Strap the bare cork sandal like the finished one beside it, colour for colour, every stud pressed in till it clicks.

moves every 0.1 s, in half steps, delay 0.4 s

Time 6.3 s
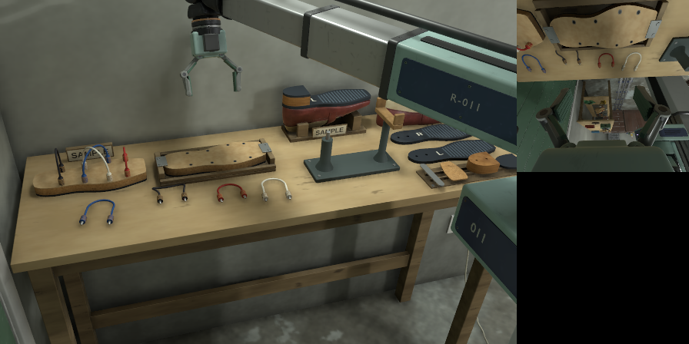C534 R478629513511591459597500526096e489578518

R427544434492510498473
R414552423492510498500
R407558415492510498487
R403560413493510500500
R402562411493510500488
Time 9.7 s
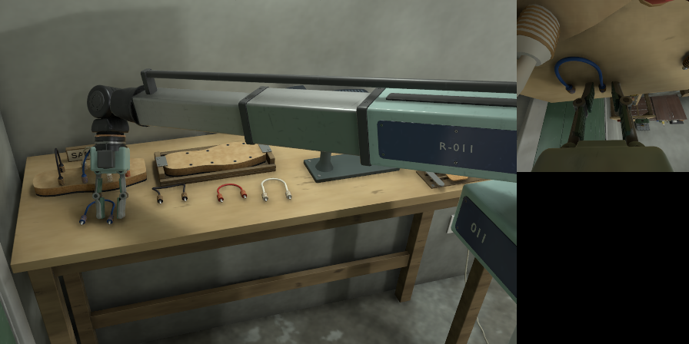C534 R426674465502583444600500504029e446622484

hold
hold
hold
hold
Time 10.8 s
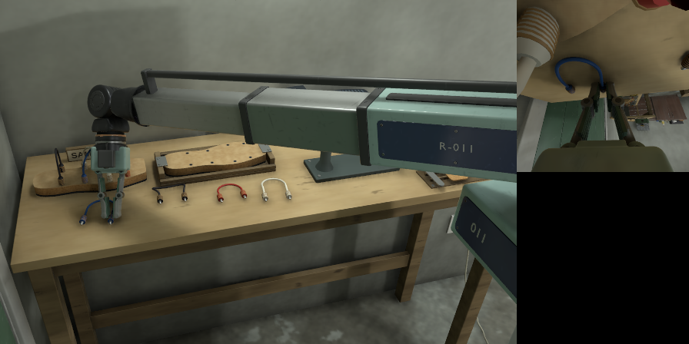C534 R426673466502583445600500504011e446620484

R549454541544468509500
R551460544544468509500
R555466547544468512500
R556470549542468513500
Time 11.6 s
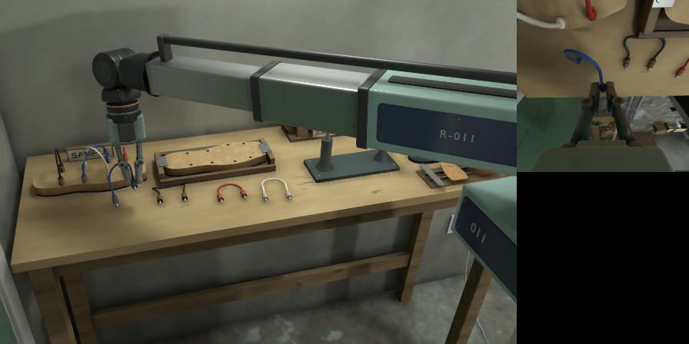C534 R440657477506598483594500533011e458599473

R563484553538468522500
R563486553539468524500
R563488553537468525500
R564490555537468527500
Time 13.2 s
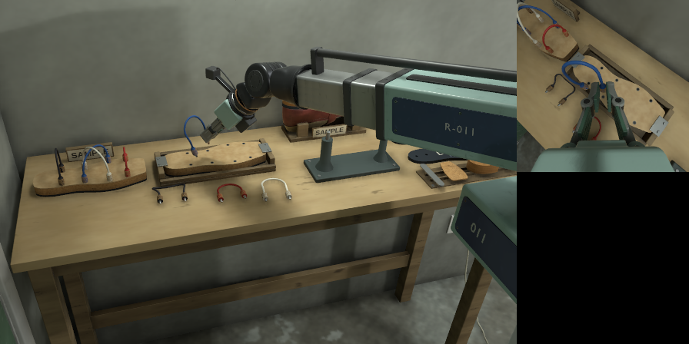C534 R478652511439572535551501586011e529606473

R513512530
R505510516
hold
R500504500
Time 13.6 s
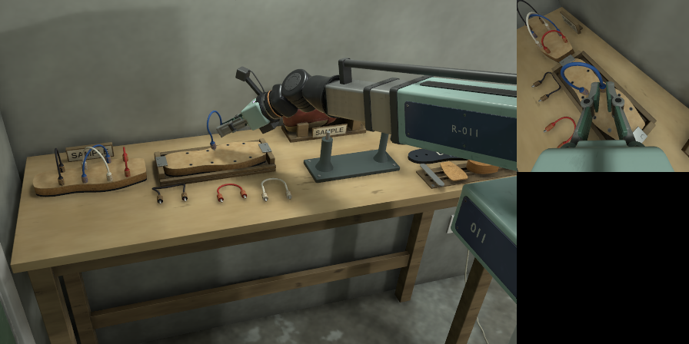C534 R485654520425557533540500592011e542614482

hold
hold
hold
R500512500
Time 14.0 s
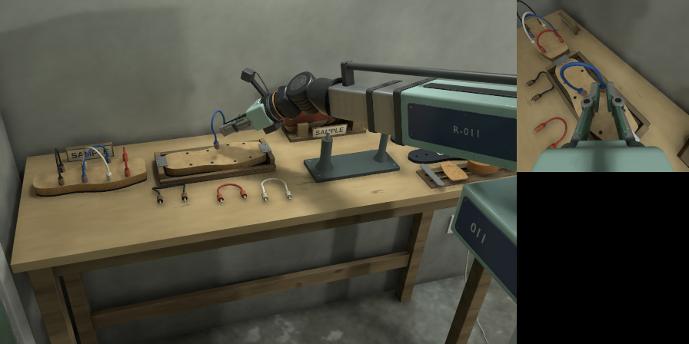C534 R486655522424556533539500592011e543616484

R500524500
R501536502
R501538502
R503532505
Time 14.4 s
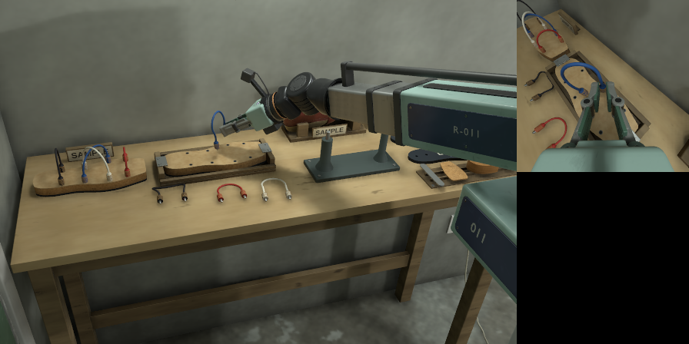C534 R486655522424556533539500592011e543616484

R506524510
R508516518
R511508523
R509506523
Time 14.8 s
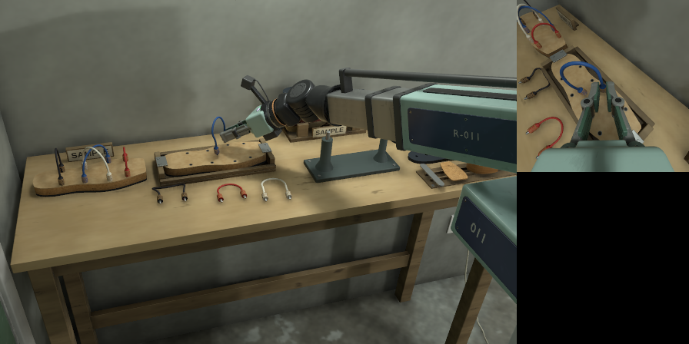C534 R486661522424556532539500592011e543621484

R508504518
R504506511
R501508506
R501510502
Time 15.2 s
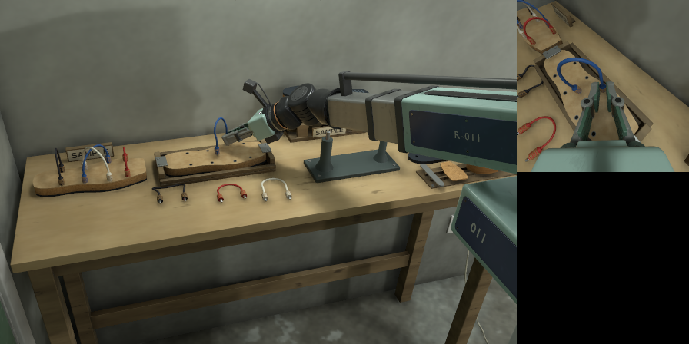C534 R488663525424556533539500592011e544623487

R500512500
R500514500
R498518501
R497522502
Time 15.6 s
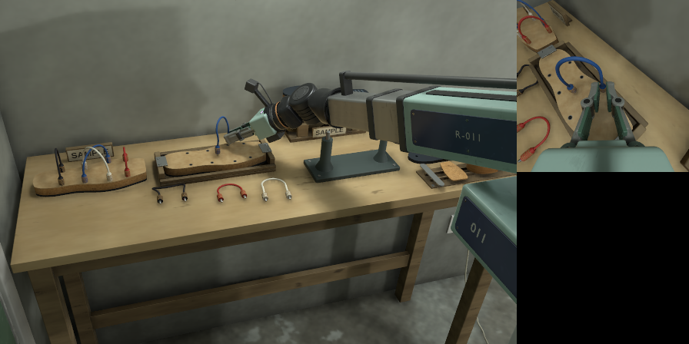C534 R488664527424556532539500592011e544624488

R497526502
R498522501
hold
hold
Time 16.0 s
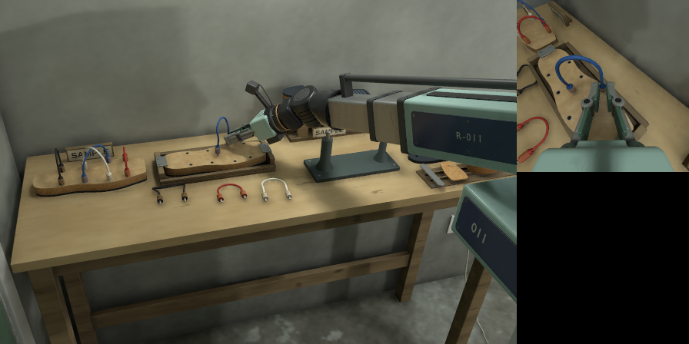C534 R488665527423555533539500592011e544625488

hold
hold
R500506500
R500502500499498498512
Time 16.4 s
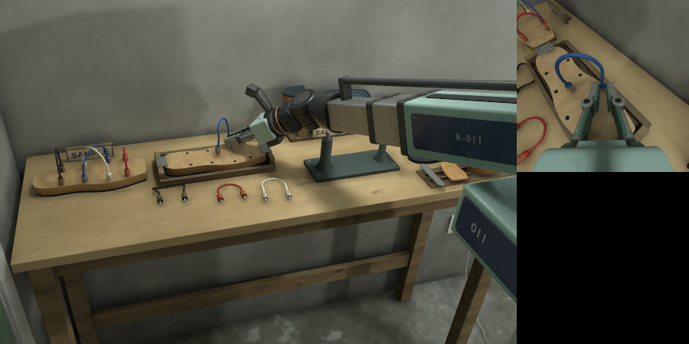C534 R488666527423555533539500592011e544626488

R502500499
hold
hold
R502498499499502498500
R513488490498504497500
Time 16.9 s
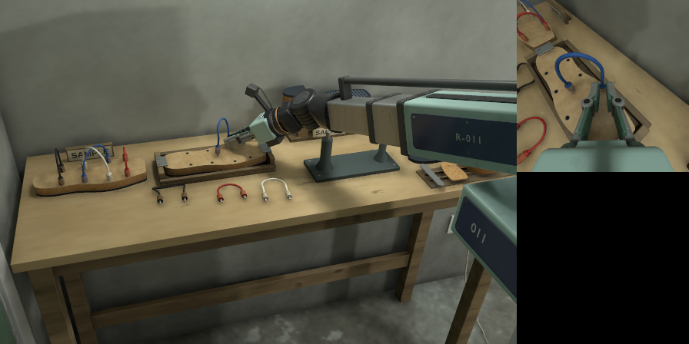C534 R488666527423555532539500592014e544626488

R525478479498508492500
R527470466493514483500
R520470458487522478503
R507472457484528472500
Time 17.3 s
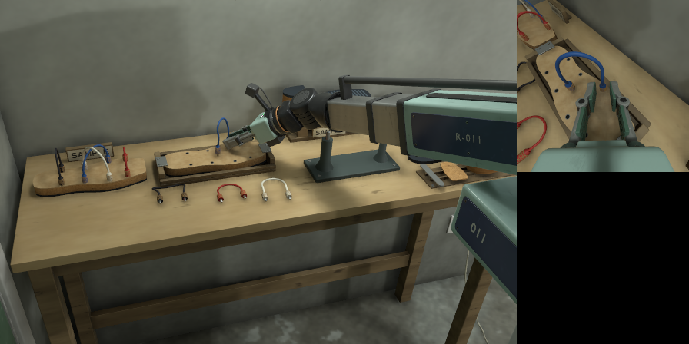C534 R488666526424556532539500592023e544625488

R498478457481530472506
R492484458480532470500
R487488461478534471500
R482492464477534472500
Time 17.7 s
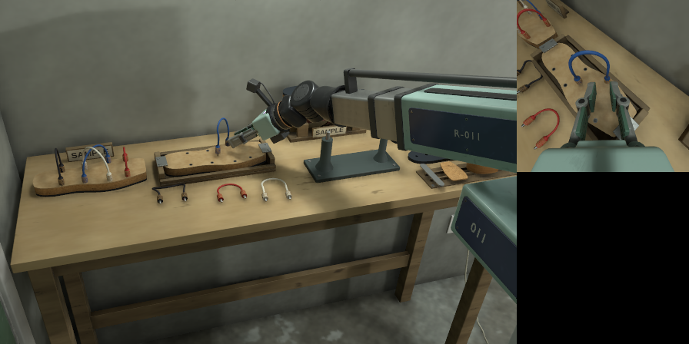C534 R492662521433565536548501588023e543617481

R477496465476534475500
R475500468481528479500
R475504473485522483500
R481504483
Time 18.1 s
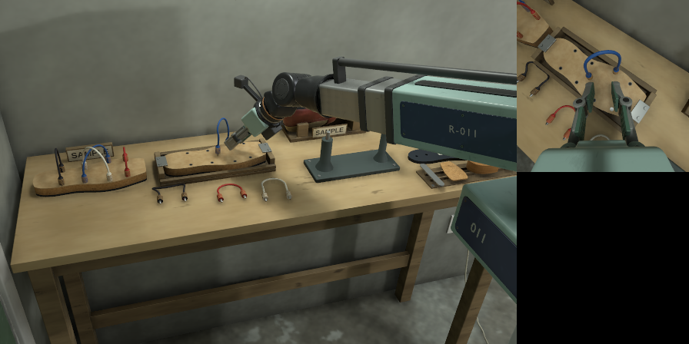C534 R490659514451579537562502578029e534609474

R486504492494506494500
hold
R497502502
hold
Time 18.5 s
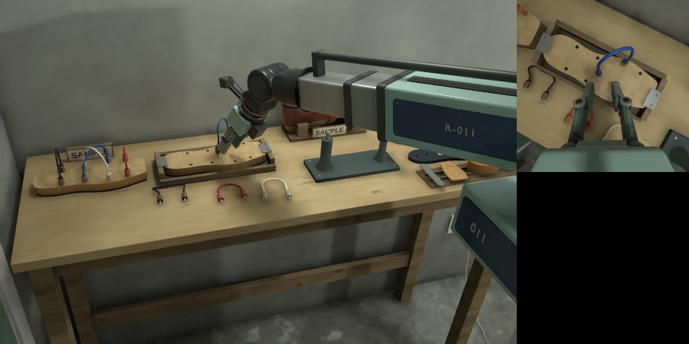C534 R486659510464586535572502569029e524605472

hold
hold
R492506507499502503500
R484512516499502503497
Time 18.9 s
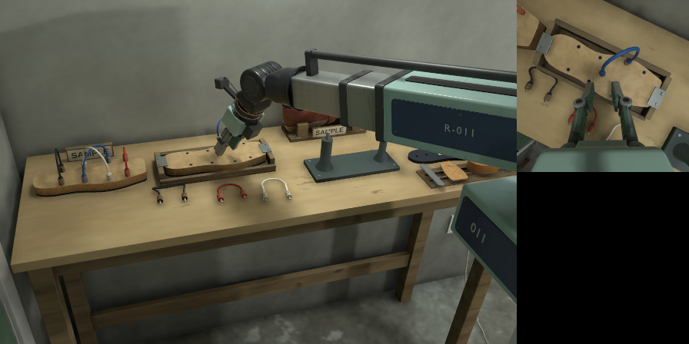C534 R485660510465587535573502569029e522605473

R476516523
R474518527498502501500
R479516524
R483512519
R490508510
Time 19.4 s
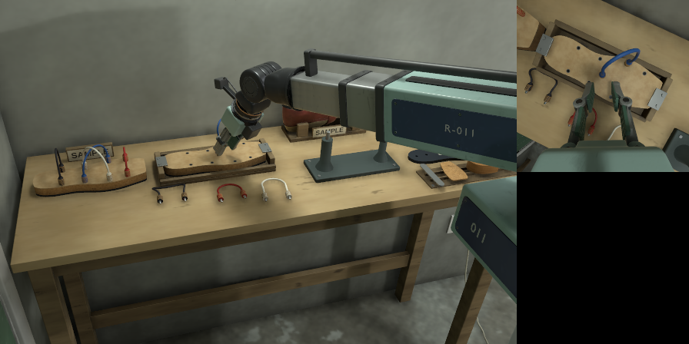C534 R484661511465587534573503568029e521607474

R494504506
hold
R498500501500500500474
R500500500
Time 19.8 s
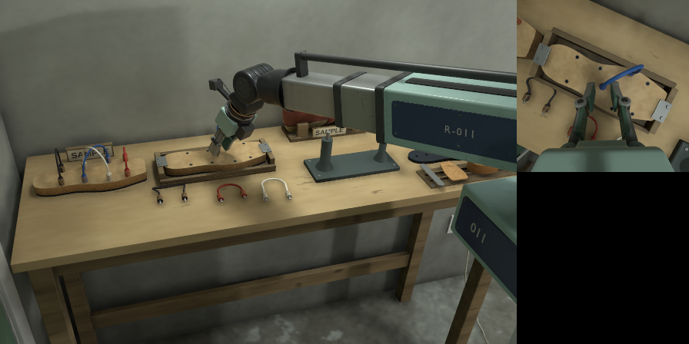C534 R481663514465587534574503568026e518608478

hold
hold
hold
hold
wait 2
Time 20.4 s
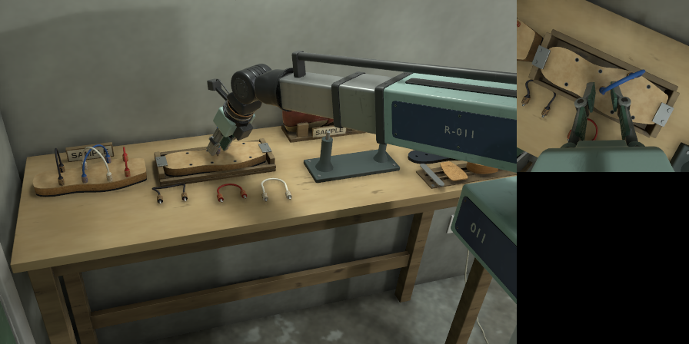C534 R480664515465587534574503568026e517609478

hold
hold
hold
hold
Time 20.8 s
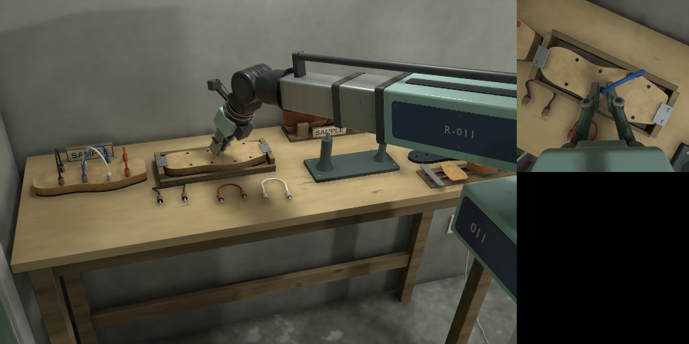C534 R480664515465587534574503568011e517609478

R498492492
R495486484502498499500
R492486470503498498500
R489490460505498497500
R486498460
R487502466
R491504480502500499500
R492504491
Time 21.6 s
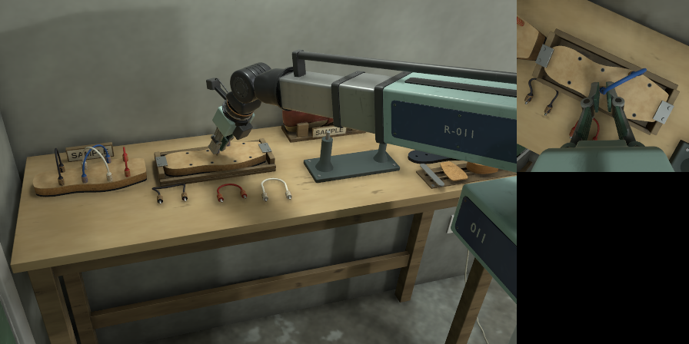C534 R479662512465587535573502568011e517607474

hold
hold
hold
hold
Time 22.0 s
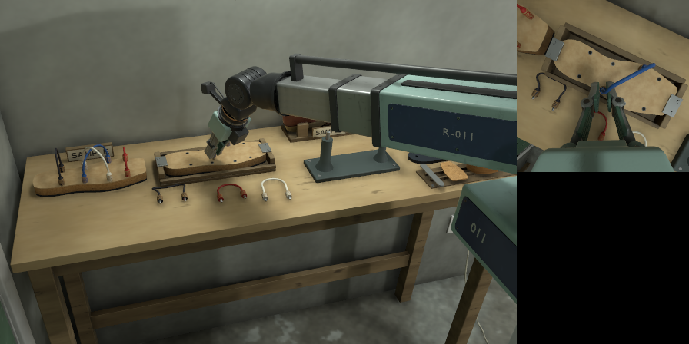C534 R478662507466587536573500568011e515608470

hold
R500506500
R500510500
R500514500
R500514500
R500514500
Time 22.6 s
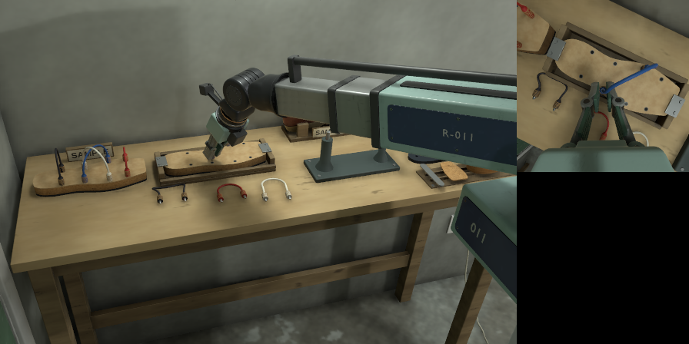C534 R477662507466587536573500568011e515608470

R500514500
hold
hold
hold
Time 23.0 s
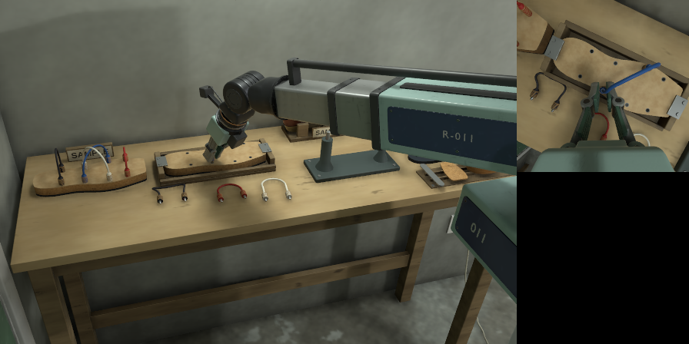C534 R477664507466587536573500568011e515609470

R500510500
R498512501
R498518501
R498522501
R498522501
hold
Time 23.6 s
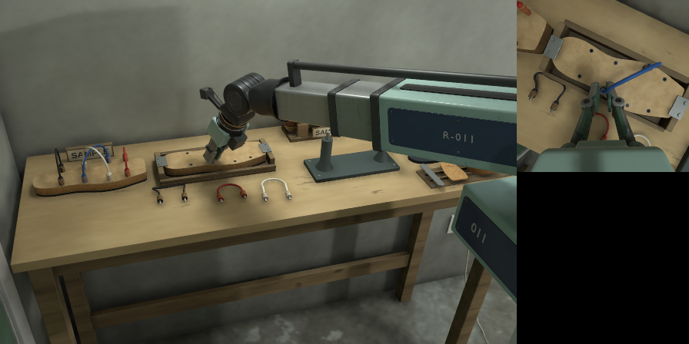C534 R477665507465586537573500568011e515610470

R498514501
hold
hold
R498508501
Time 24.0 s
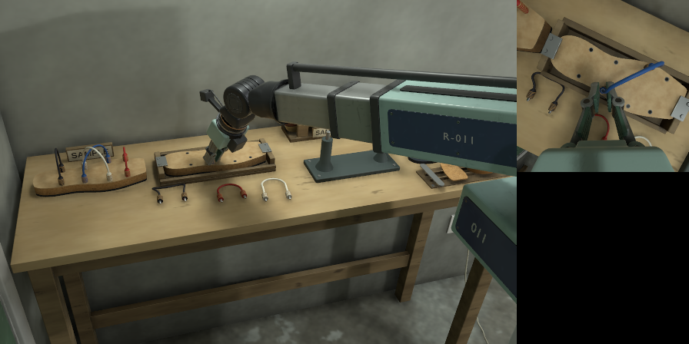C534 R477666507465586537573500569011e515611470

R500502500497500499512
R500500500
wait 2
R500498500499500498500
R505488493490506490500
R514478485480514482500
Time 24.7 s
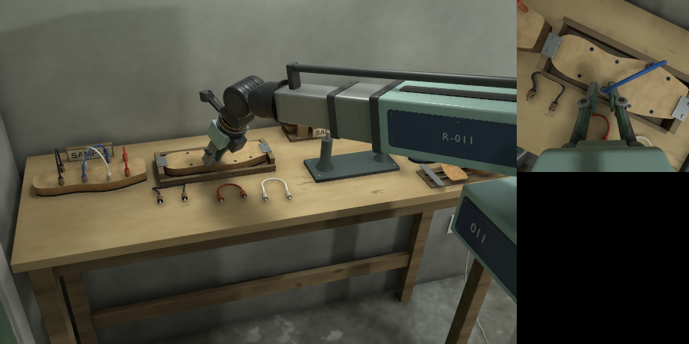C534 R477666507466587536573500568023e515611470

R522472478472522475500
R531474473468524472500
R534478471466526473500
R538484469464524474500
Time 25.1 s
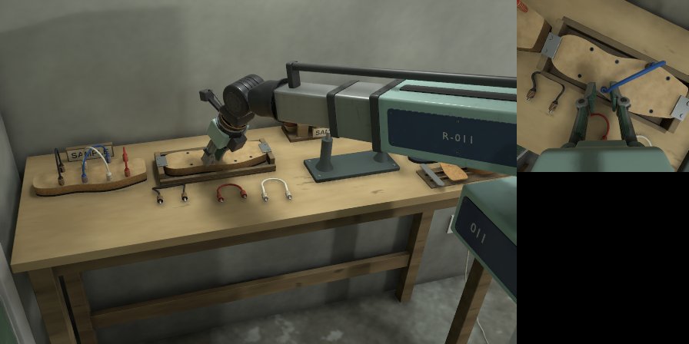C534 R477665507468588534574500568023e513609471

R539488468463526475500
R543492466461524476503
R543496466459526477500
R545498467457524478500
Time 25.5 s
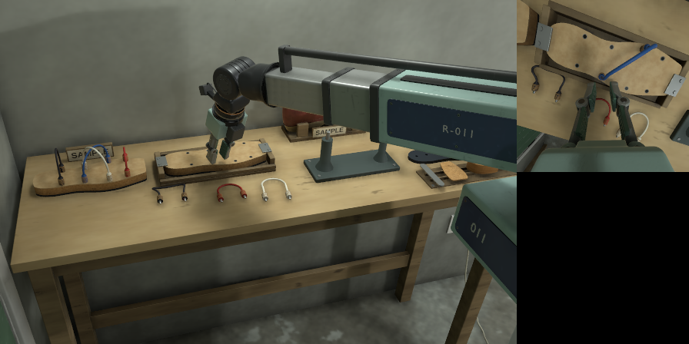C534 R482661503485596522582500558023e509602474

R544500468458524480500
R545502467457524481500
R546504468458526483500
R546508468456526484503
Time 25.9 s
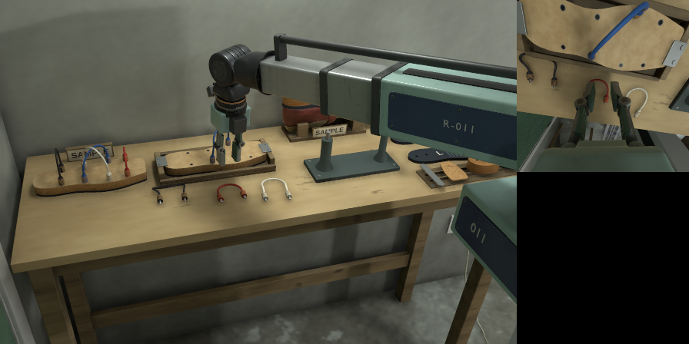C534 R488660497498600502589500546026e508600480

R546510468457526486500
R546514471456524488500
R547518473456524488500
R545522478457524490500
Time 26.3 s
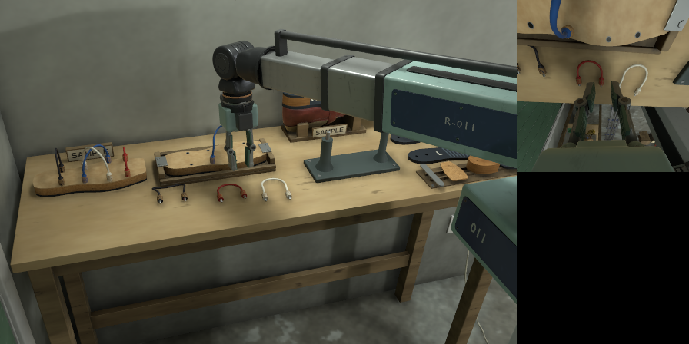C534 R496661492507598479594500533026e509602487

R538526485465518492500
R528530493476512495500
R517526497
R509518499
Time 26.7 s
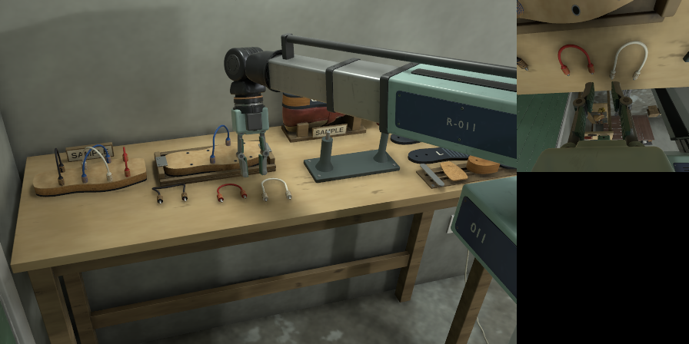C534 R503663488509590456598500520029e515608495

hold
hold
hold
hold
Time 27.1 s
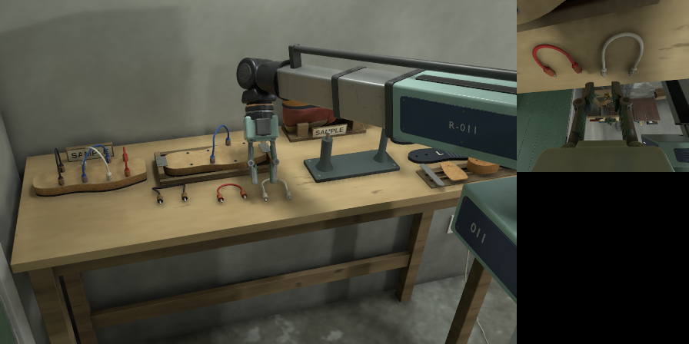C534 R507667486508583445599500514029e518614499

R500518500
R501534502
R501544502
R501540502
hold
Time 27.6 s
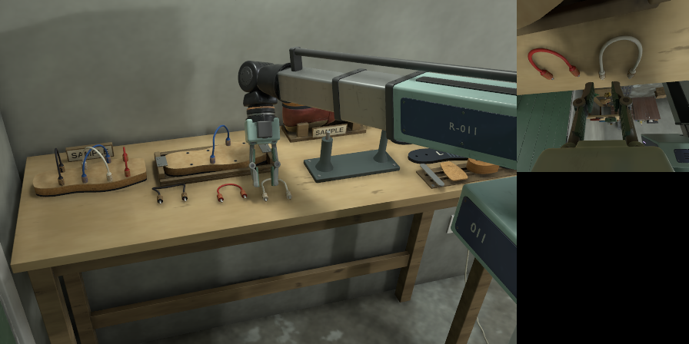C534 R507668486508583444599500514029e518615499

R500514500
hold
R500504500500502500490
R500504500500502500490
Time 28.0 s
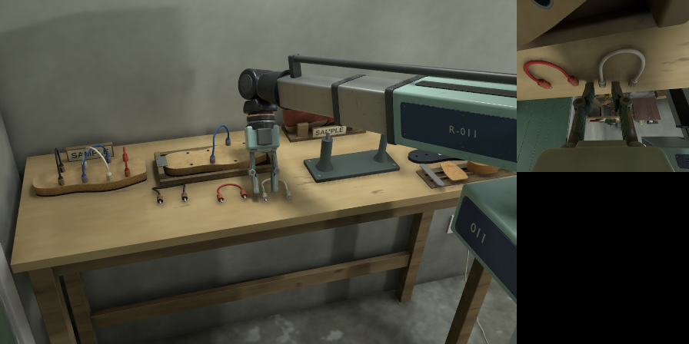C534 R508674487508583444599500513029e518621499

R500504500500502500490
hold
R499504498502500499480
hold
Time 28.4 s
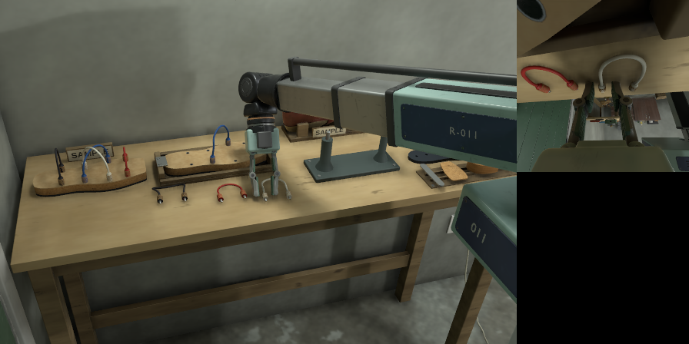C534 R508674487507583444599500513029e518621500

hold
R502504499500500500500
hold
hold
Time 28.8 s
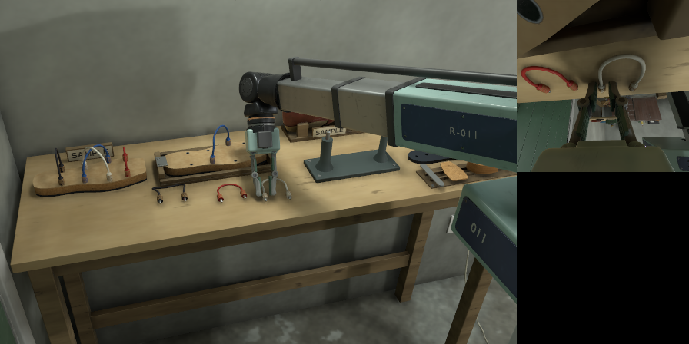C534 R507674487507583444599500513013e518621499

hold
hold
R500484500502500499500
R498462504505502501500
R491438508517508502500
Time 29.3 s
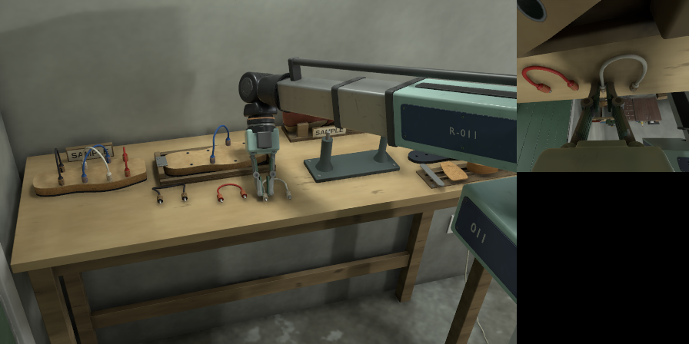C534 R507674487507583444599500513011e518621499

R484426512530514504500
R479426515540518502500
R473432518546520503500
R471438522548522502500
R469444523548522500500
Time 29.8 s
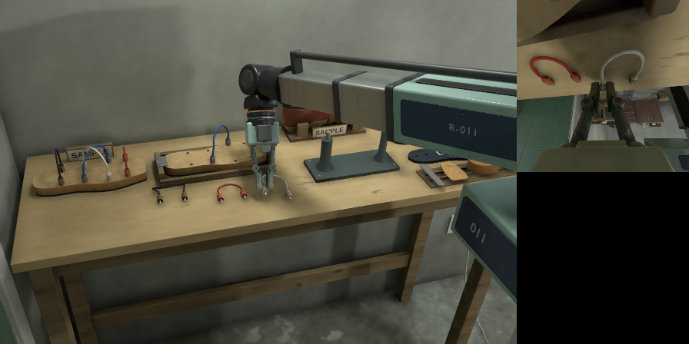C534 R506667488505586450600500510011e519612497

R467450524548522500500
R466452525547522498500
R466458525547522498500
R464460526548522495500
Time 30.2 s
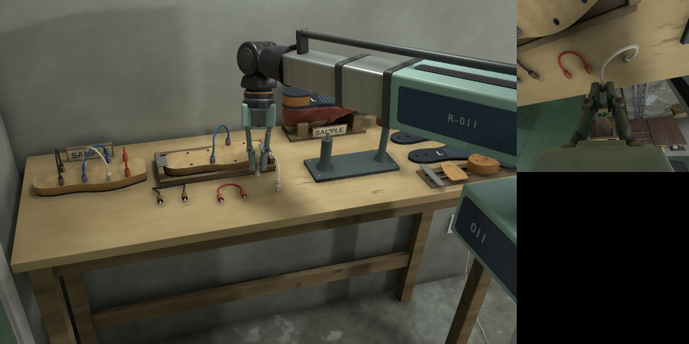C534 R502657491500596473600500499011e519599488

R464464526547522493500
R462464527548520491500
R461468529548520491500
R461470529547520489500
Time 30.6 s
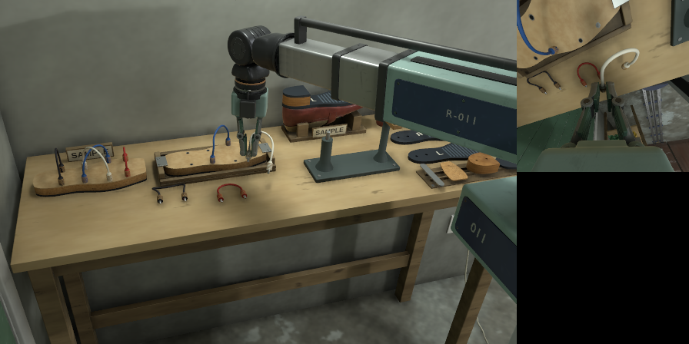C534 R497650494500600498599500487011e515591478

R461472529547522489500
R460474530546522487500
R460476530547522485500
R460480530546522483500
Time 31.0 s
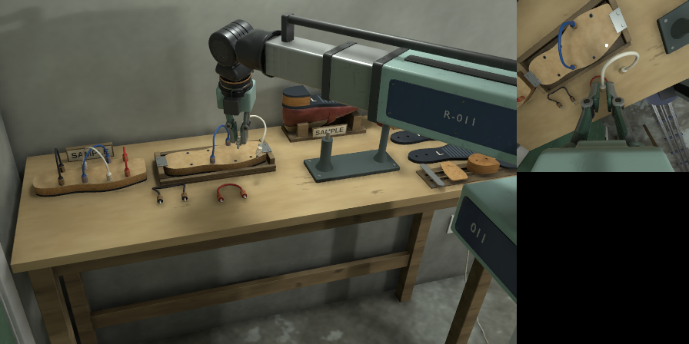C534 R491645499506597523597500476011e507588470

R461482532545522481500
R461484532545522481500
R462484534544520479500
R463486535544520479500
